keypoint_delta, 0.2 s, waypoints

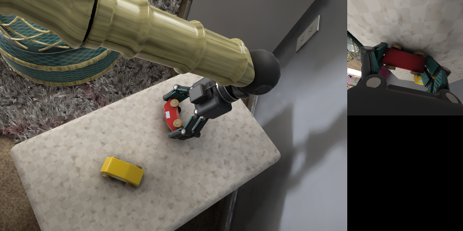R 102 579 262, -55 83 -9, 15 -1 -99, 89. Camera 1054, 15 90 41, 99 -17 0

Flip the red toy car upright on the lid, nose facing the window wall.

R500503500502501491498501510
